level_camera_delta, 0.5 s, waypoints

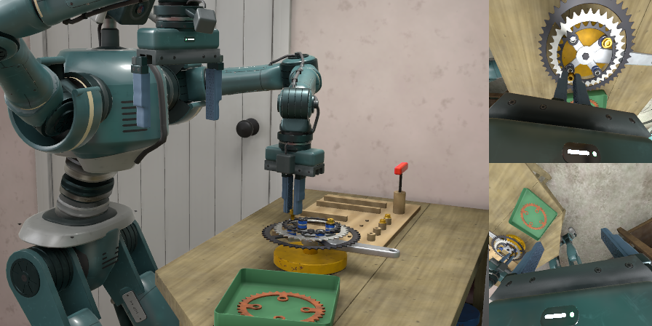R -91 133 996, 0 100 1, -74 0 -67, 110. L 102 366 1370, 0 100 0, 83 0 -56, 12. Base. Camera 1339, 0 20 98, 100 -1 0

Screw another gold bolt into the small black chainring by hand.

R500500500 L499508499500497500496 B500500500
